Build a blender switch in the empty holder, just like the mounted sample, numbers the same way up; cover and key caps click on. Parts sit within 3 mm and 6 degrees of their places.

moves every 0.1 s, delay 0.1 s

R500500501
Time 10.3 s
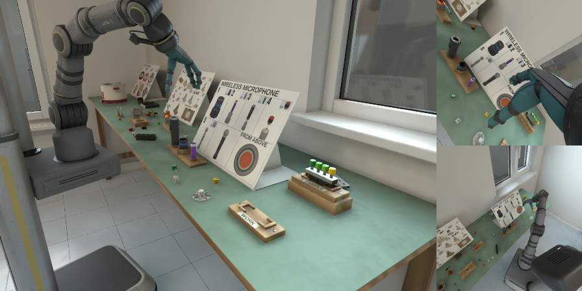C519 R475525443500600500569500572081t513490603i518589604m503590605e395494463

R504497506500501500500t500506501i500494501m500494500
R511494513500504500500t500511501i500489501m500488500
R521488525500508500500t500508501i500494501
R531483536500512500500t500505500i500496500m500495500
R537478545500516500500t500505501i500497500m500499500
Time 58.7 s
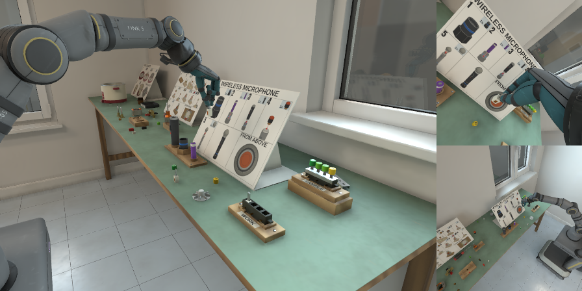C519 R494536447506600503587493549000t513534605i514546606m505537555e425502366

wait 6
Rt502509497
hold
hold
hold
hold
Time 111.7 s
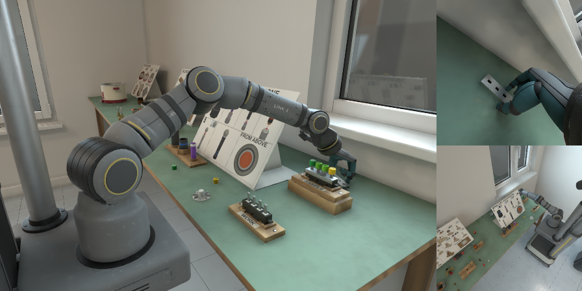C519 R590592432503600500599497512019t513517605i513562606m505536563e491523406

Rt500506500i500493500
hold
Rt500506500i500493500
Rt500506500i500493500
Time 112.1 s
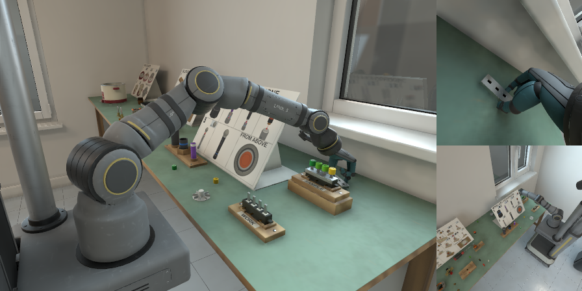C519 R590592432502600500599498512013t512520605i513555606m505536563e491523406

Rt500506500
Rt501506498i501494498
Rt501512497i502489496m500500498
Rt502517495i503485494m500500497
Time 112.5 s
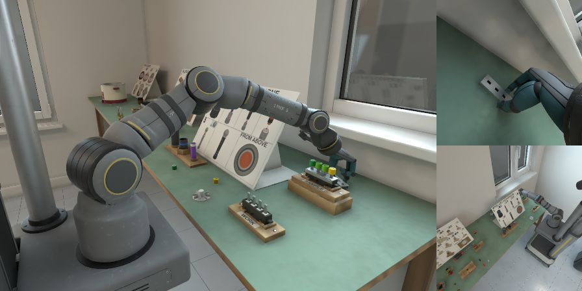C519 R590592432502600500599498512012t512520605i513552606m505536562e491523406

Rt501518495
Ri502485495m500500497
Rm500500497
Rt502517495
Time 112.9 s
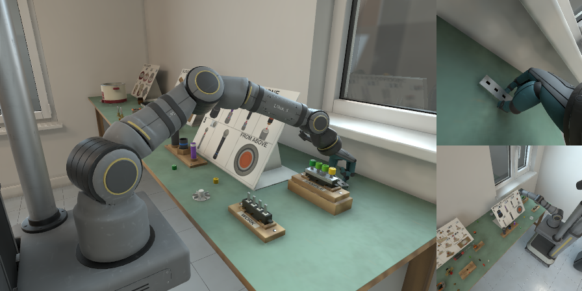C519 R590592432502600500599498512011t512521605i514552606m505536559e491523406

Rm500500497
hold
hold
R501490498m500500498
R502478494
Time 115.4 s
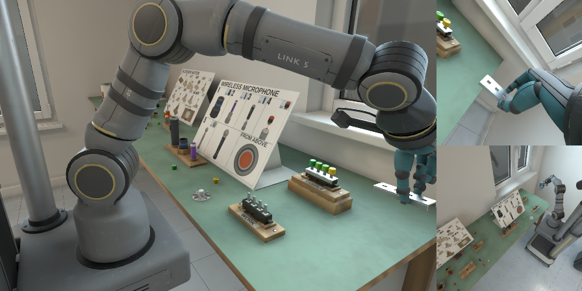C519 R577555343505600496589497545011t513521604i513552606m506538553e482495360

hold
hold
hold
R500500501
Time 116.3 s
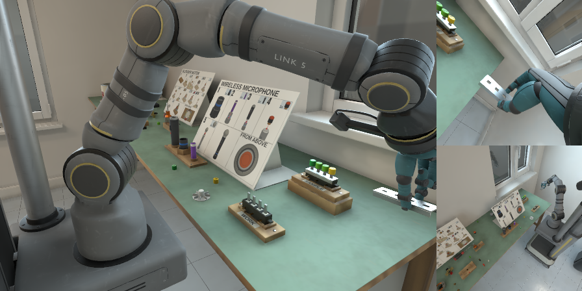C519 R573555342505600496589498546011t513521604i513552606m506538553e479495362

B477553499
B474559499
B473562500
B473562500
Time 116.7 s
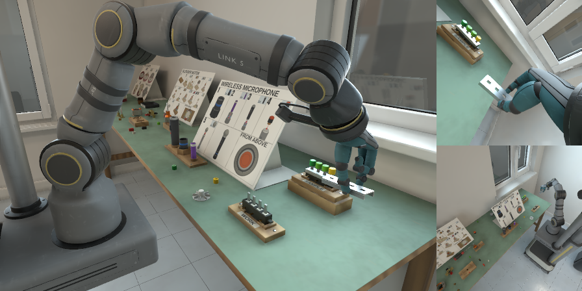C519 R551554357505600496589497546011t513521604i513552606m506538553e454495379

B474560500
B475556499
B479548499
B483539500
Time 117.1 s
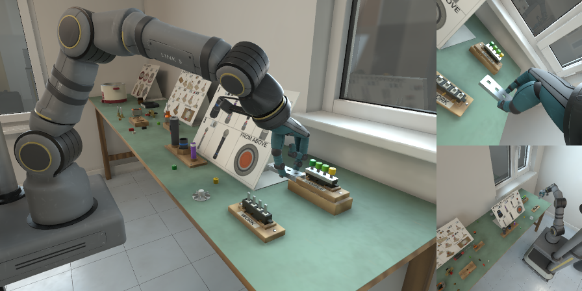C519 R530554371505600495589497545011t513521604i513552606m506538553e434495392

B488528500
B493516500
hold
hold
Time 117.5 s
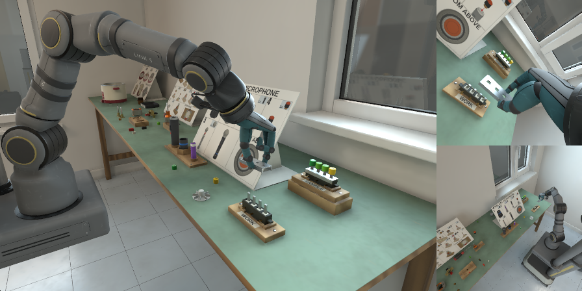C519 R520554378506600495589497545011t513521604i513552606m506538553e427495397

hold
hold
hold
hold
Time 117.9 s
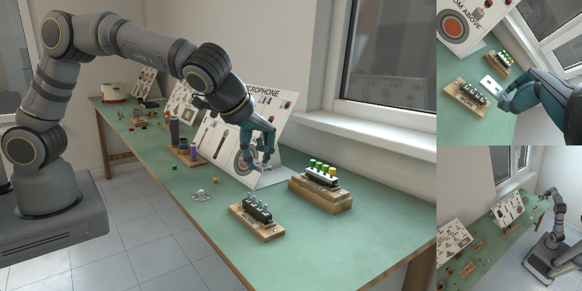C519 R521554377505600496589497545011t513521604i513552606m506538553e427495397

R502513505500499500500
R504527510500498500500
R507546516500496500500
R508556518500496500500
R506554515
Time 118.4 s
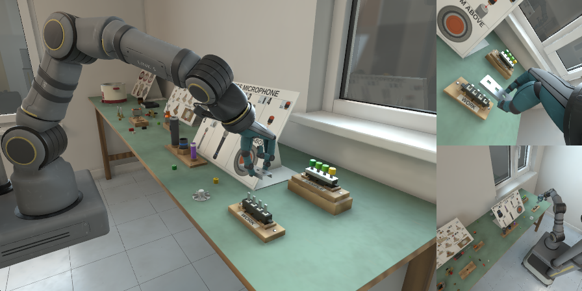C519 R522563380505600496588497548011t513521604i513552606m506538553e430497397

R504543510499498500500
R502526504
hold
R500505500
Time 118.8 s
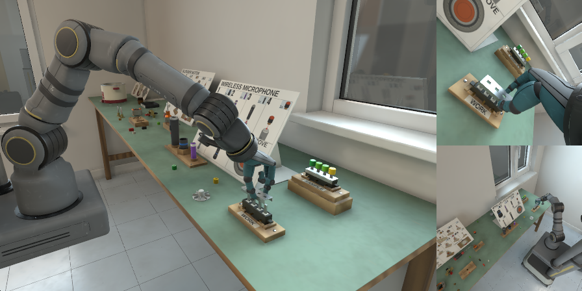C519 R524576383505600495587498550011t513521604i513552606m506538553e433499397

hold
hold
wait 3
Rt501516496
hold
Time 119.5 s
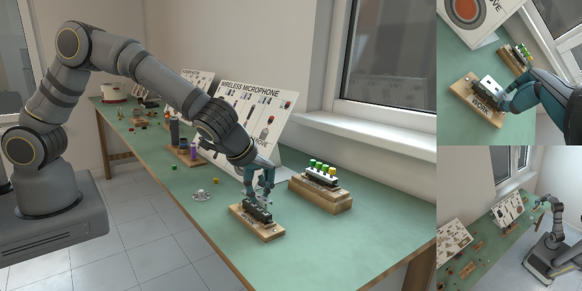C519 R524577383505600495587498550011t513521604i513552606m506538553e433499397

hold
hold
hold
R500500501
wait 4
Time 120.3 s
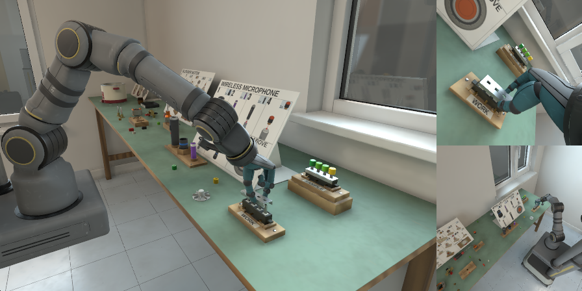C519 R523577384505600495587498550011t512521604i513552606m506538553e433499397

R501500501501499500500
R503501501503499502500
R504502501504499502500
R503502501
R502503501502500501500
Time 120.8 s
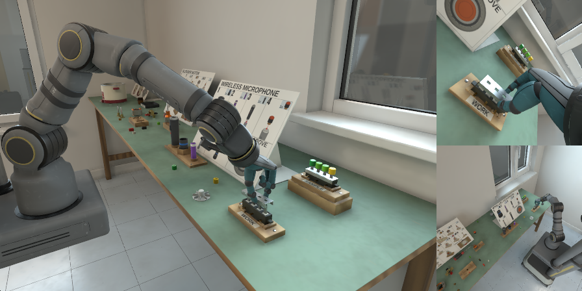C519 R524578384504600498586498551011t512521604i513552606m506538553e435500396

R501503500
R501503500
R500503500
R500503500
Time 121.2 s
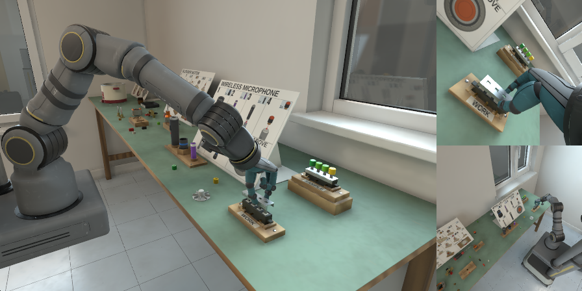C519 R524579384503600499586498551011t512521604i513552606m506538553e436501396

R500503500
R500503500
R500503500
R500503500
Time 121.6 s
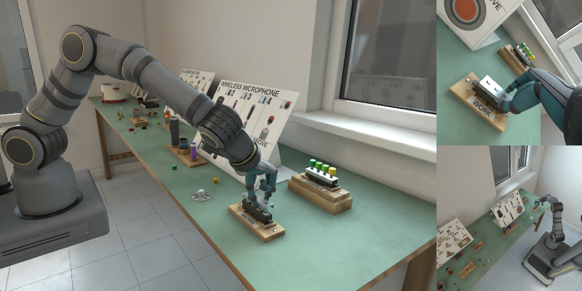C519 R524580384503600499586498551011t512521604i513552606m506538553e436501396

hold
hold
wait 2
R500501501
R500502500500499500500
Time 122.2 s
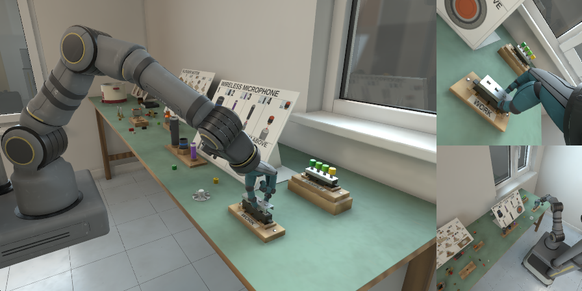C519 R524580384503600499586498551011t512521604i513552606m506538553e436501396

R500504500
hold
R500503500
R500502500
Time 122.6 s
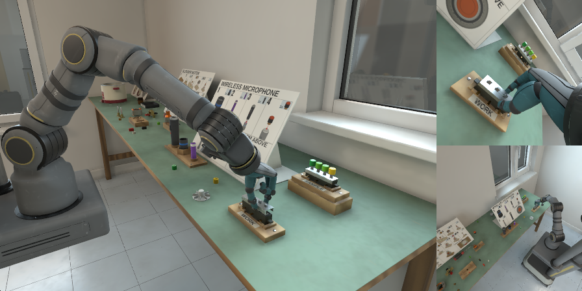C519 R524582384503600499586498551011t512521604i513552606m506538553e436502395

hold
R501501501
R501501501
R501502500
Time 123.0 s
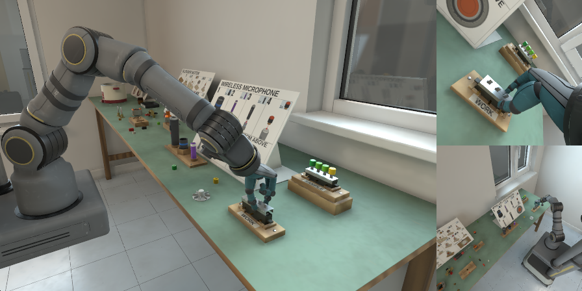C519 R524582384503600499586498551011t512521604i513552606m506538553e437502395

R500502500
R500503500
R500504500
R500504500
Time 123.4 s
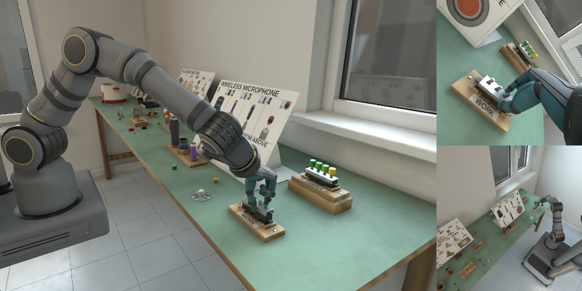C519 R524583384503600499586498551011t512521604i513552606m506538553e437502395

R500503500
hold
hold
hold
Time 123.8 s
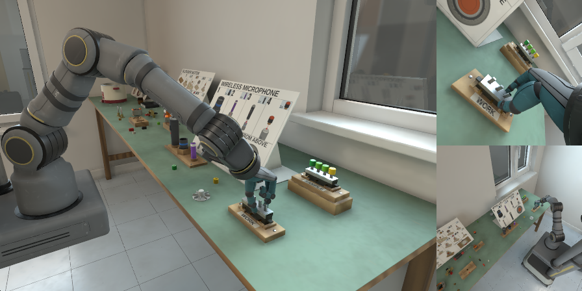C519 R524584384503600499586498551011t512521604i513552606m506538553e437502395

Rt500509498i501492497
Rt501500500i500499500
Rt500499500i500501500
Rt500498500i500501500
Rt500498500i500502500
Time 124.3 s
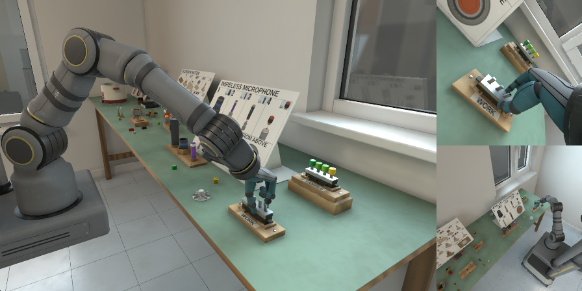C519 R524584384503600499586498551014t512519605i513553606m506538553e437502395

Rt500498500i500503500
Rt500498500
Rt500499500i500504500m500500502
Rt500502500m500500505
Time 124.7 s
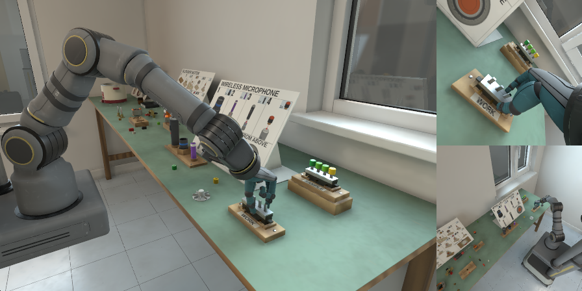C519 R524584384503600499586498551018t512517605i513557606m506537553e437502395

Rt501503500
R500498500m500500505
R500494500t500502500
R499491502t500502500
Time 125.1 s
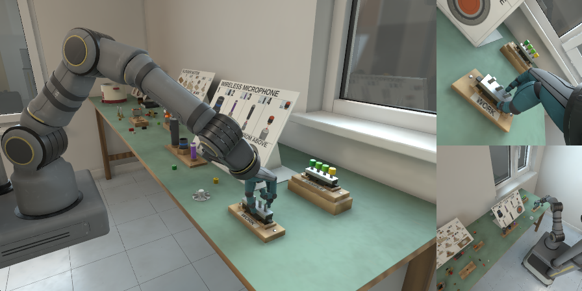C519 R524583384503600499586498551016t513519605i513559606m506537559e437502395

R498490504501500501500m500500502
R496493506502500501500t500506500i500493500m500499503
R495496507503500501500
R496499506t500505500i500492500
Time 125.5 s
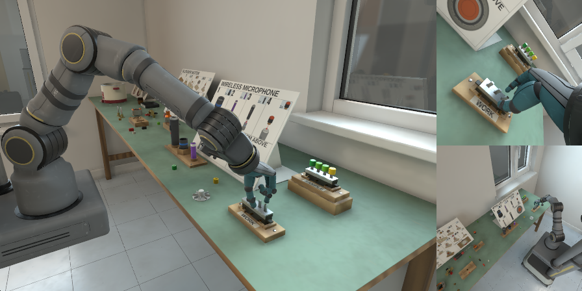C519 R523581385503600501586497551009t513523605i513555606m506536562e436501396

Rt500505500i501492500
R499501502t500505500i501493500
Rt500505500i501492499
R500502500t500505500i501494499
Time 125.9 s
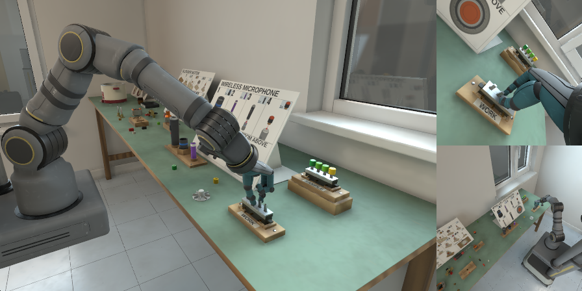C519 R523581386503600502586497551001t513528605i513547606m506536562e435501396

R500502500t500506500
R500504500t500506500
R501505500t500504499i500498499
R501507501t500506498i501494498m500500499
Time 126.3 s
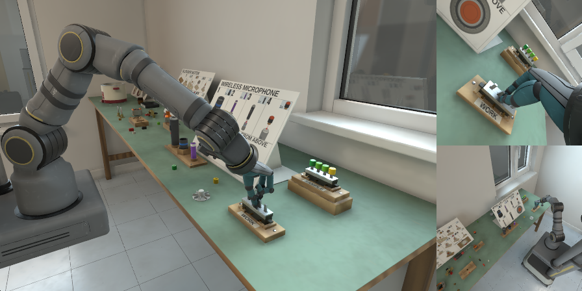C519 R522581386503600502586497551000t513532605i514543606m506536562e435501396

R502509501t501511496i502490496m500500498
R502511501t501513495i502488495m500500497
R502513502m500500497
R502514502m500500497
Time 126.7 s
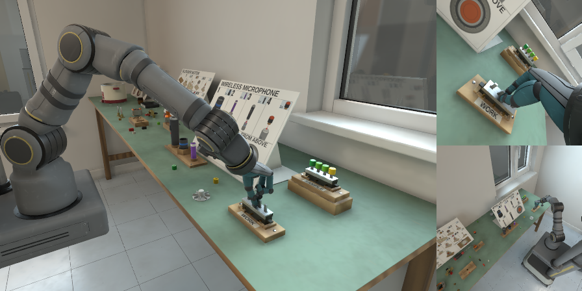C519 R522582386503600502586497551000t513533605i514541605m506536560e436501396

Rt501512495i502491496m500500497
R502511502
R502507502t501511495i502492496m500500497
R502503501t500509496i500494497m500500499
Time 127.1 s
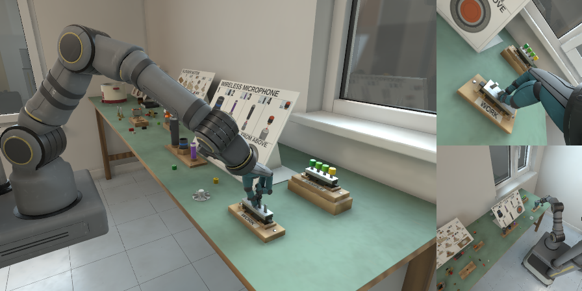C519 R522582386503600501586497551000t513533604i516540605m506536557e436501396

R501500501t500502499i499502500m500500502
R501497501t499496500i497510501m500500505
R501494501t499489500i497517501m500500505
R501493501t499488500i498515501m500500505
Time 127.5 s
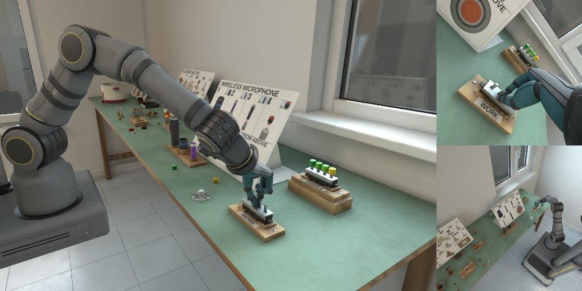C519 R523582386502600502586497551000t513529604i514548605m506536560e435501396

Rt500492500
Ri499503500
hold
Rt500501501
hold
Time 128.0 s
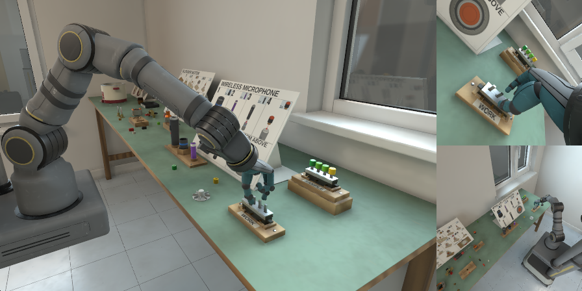C519 R523580386503600502586497551013t512521604i513557605m506536563e435501396

R500498500t500499500i500502500
R498490501
R493480505500503500500t500498500
R479474515500511500500
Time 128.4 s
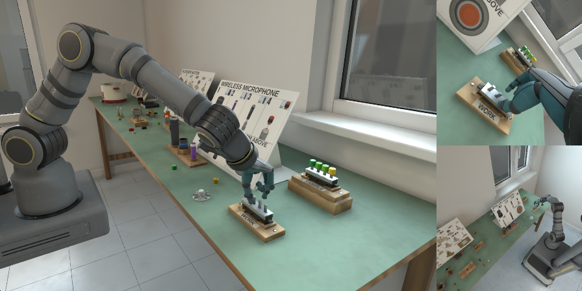C519 R522579386503600502586497551014t512521604i513558605m506536563e435500396

R465474525500520500500
R457480533500527500500
R456486535500530500500
R460492535500530500500t500501500i500499500
